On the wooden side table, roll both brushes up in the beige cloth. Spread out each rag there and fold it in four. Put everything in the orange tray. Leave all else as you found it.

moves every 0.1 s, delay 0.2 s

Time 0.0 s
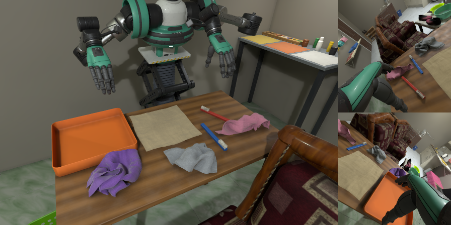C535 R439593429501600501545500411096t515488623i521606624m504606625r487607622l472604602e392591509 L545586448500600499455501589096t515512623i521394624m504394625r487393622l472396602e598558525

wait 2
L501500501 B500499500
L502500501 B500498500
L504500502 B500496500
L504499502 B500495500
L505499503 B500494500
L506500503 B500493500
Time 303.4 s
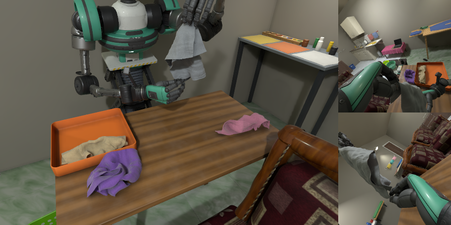C535 R509592431586480548549500413000t514539626i522552626m503551626r488547622l473549609e394622484 L512533417468594494546521586000t515458623i521444626m504443624r487449622l472447609e542555496

hold
hold
hold
hold
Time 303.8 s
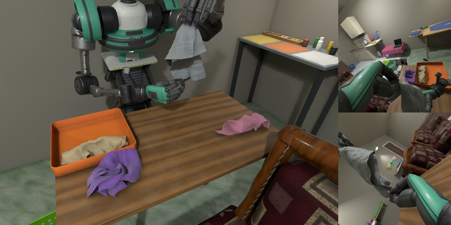C535 R509592431586480548549500413000t514540626i522552626m503551626r488547622l473549609e394622484 L512533417468594494546521586000t515458623i521444626m504443624r487449622l472447609e542555496

hold
hold
R493496495498500503500 L506501503501498501500
R486493489496500505500 L512503505501497502500
R481489484494500508500i498489496 L517505508501495503500
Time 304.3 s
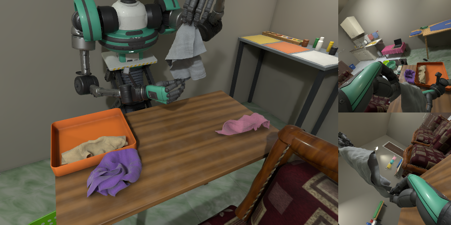C535 R509592431586480548549500413000t514540626i522552626m503551626r488547622l473549609e394622484 L512533417468594494546521586000t515458623i521444626m504443624r487449622l472447609e542555496

R479487483493500509500 L518506509502494503500
R478483482491501510500e475483472 L520508510502494504500
R478482482491501511500 L520509509502494505500
R480481483490501512500 L520510509502493505500
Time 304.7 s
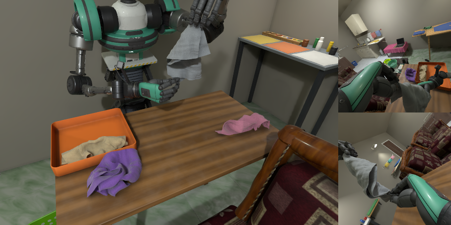C535 R501588425587494549549498413000t513539625i522551626m503550626r488547622l473549609e384617474 L519536420464593494538521590000t515458623i521444626m504443624r487449622l472447609e546560500

R482480484490501512500 L519510509502492505500
R487479487490501512500 L516511508502493506500
R492478490490501512500 L514512507502493506500e509514514
R496478493490501512500 L511513507502493506500
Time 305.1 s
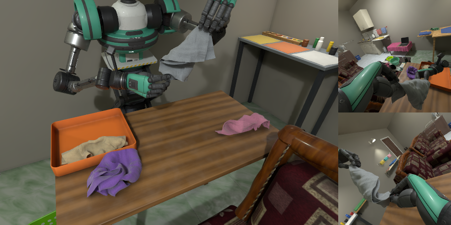C535 R493581418587515547548494413000t513539625i522551626m503550626r488547622l473549609e377609464 L526540424458590492527521594000t515458623i521444626m504443624r487449622l472447609e550566505

R499476496489502513500 L510514507502493507500
R501473497489502514500 L508517506502493508500
R501471497488503515500 L508519506501493508500
R501469497488504515500 L507521507501493509500
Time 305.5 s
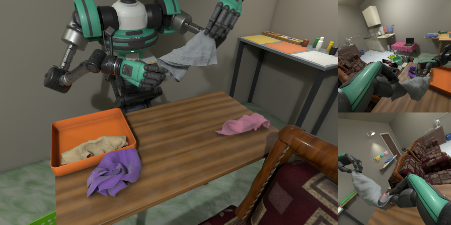C535 R492573416583537542548490413000t513539625i522551626m503550626r488547622l473549609e377600454 L531545426451586490516521596000t515458623i521444626m504443624r487449622l472447609e552573510

R501468498488504515500 L506522507501493509500
R502468498488504515500 L506522507501493509500
R502468498488504514500 L505522507500493509500
R502470498489504513500 L504522506500493509500
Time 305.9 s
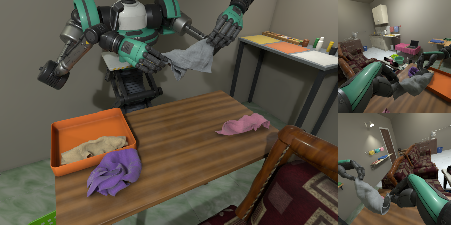C535 R492562414575559530547485413000t513539625i522551626m503550626r488547622l473549609e382588443 L533554429442580485504521598000t515458623i521444626m504443624r487449622l472447609e553583517

R501473499490504512500 L503520506500494508500
R501476500492504511500 L502517505500495507500
R501480500494503509500 L500513504499496506500
R501488501496502505500 L500508502
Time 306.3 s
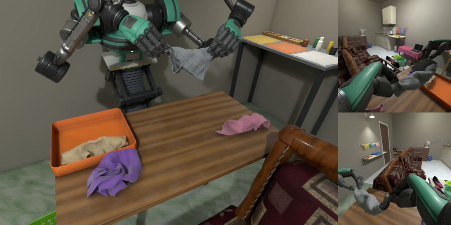C535 R492551413564576516545481413000t513540625i522551626m503550626r488547622l473549609e389576436 L535562431434572479492521598000t515458623i521444626m504443624r487449622l472447609e551592525

hold
hold
R499500500
hold
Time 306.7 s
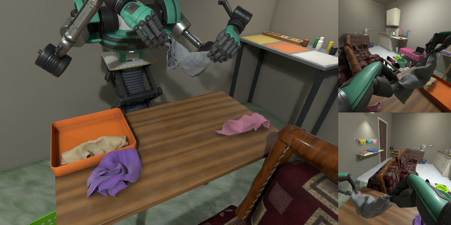C535 R493547413559580511544479413000t513540625i522551626m503550626r488547622l473549609e391573435 L535565431432569477488521597000t515458623i521444626m504443624r487449622l472447609e551595527

hold
hold
hold
hold
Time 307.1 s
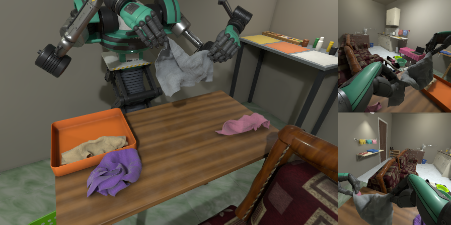C535 R492547413559580511544479413000t513540625i522551626m503550626r488547622l473549609e391573435 L535565431432569477489521597000t515458623i521444626m504443624r487449622l472447609e551594526

hold
hold
hold
hold
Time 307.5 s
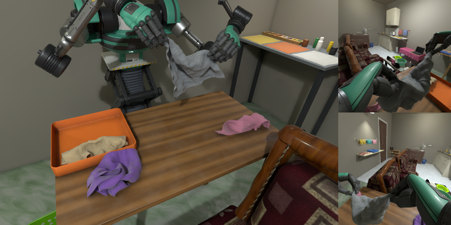C535 R492547413559580511544479413000t513540625i522551626m503550626r488547622l473549609e391573435 L535565431432570477489521597000t515458623i521444626m504443624r487449622l472447609e551594526

hold
hold
hold
hold
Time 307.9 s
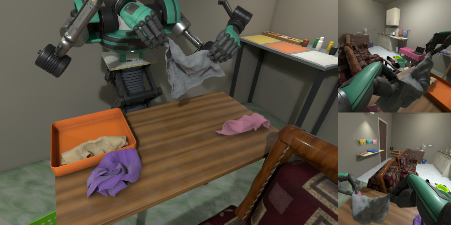C535 R492547413559580511544479413000t513540625i522551626m503550626r488547622l473549609e391573435 L535565431432570477489521597000t515458623i521444626m504443624r487449622l472447609e551594526

hold
hold
hold
hold
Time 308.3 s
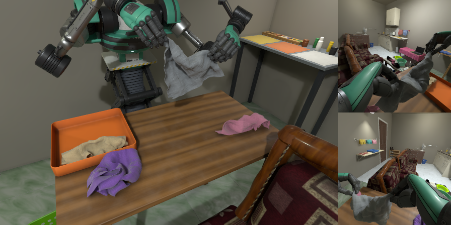C535 R492547413559580511544479413000t513540625i522551626m503550626r488547622l473549609e391573435 L535565431432570477489521597000t515458623i521444626m504443624r487449622l472447609e551594526

hold
hold
hold
hold
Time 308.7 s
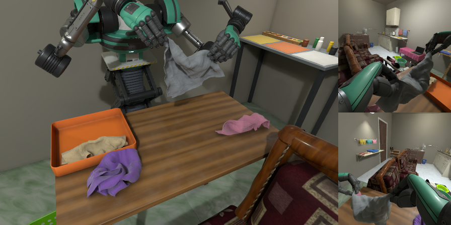C535 R492547413559580511544479413000t513540625i522551626m503550626r488547622l473549609e391573435 L535565431432570477489521597000t515458623i521444626m504443624r487449622l472447609e551594526

hold
hold
hold
hold
